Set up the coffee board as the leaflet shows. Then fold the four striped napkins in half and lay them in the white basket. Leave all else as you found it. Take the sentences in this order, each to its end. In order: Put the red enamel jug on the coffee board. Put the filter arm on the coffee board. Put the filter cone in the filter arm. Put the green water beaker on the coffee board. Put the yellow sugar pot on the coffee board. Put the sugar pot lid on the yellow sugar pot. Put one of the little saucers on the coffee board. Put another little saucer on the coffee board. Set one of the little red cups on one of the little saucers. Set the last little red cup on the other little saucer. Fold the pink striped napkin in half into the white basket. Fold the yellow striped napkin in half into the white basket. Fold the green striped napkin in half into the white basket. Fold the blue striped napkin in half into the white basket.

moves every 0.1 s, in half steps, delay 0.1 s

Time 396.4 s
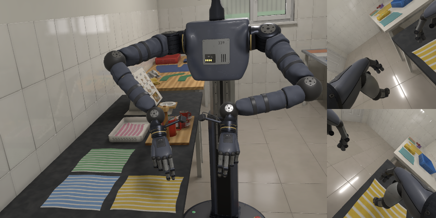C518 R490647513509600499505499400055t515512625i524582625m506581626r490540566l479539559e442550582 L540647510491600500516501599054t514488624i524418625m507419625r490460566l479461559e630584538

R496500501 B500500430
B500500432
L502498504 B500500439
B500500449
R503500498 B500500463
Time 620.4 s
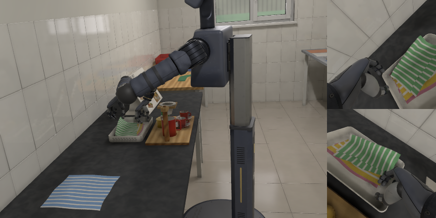C518 R453670724519595476402520500027t515526624i524567625m506567625r490540567l478539559e525572765 L422641667510599497595489470040t515480624i524426625m507426625r490460566l479461559e452585581

R496488501r501500499
R492486501
R488486502
R484488501
R477490501
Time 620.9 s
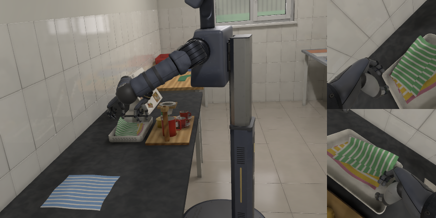C518 R451667725519595476402520500027t515526624i524567625m506567625r490540566l479539559e525571766 L422641667510599497595489470040t515480624i524426625m507426625r490460566l479461559e452585581

R472494503
R470496504
R472498503
R472498503
R472498503
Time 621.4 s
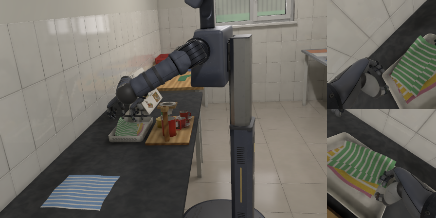C518 R443665725520595476402520500027t515526624i524567625m506567625r491540566l479539559e521572763 L422641667510599497595489470040t515480624i524426625m507426625r490460566l479461559e452585581

R473502502
R475506502
R480510502
R484514503
R492516503
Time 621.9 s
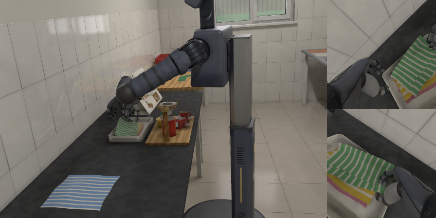C518 R437667726520595475402520500027t515526624i524567625m506567625r491540566l479539559e517575759 L422641667510599497595489470040t515480624i524426625m507426625r490460566l479461559e452585581

R496514501
R500510500
R500506500
Re496496499
R504500499
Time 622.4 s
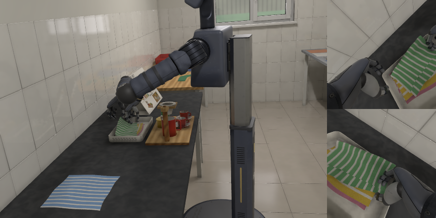C518 R436670726519595476402520500027t515526624i524567625m506567625r491540566l479539559e516577757 L422641667510599497595489470040t515480624i524426625m507426625r490460566l479461559e452585581

R512500498
R522500497
R528500495m501501500
R530500494
R527500493
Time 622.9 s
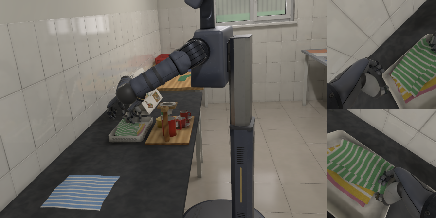C518 R441670725519595476402520500027t515526624i524567625m506568625r491540566l479539559e518575759 L422641667510599497595489470040t515480624i524426625m507426625r490460566l479461559e452586581

R519500494
R509500497
hold
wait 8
R500496500
R501492502i500501500 Lt500501500i500499500m500499500
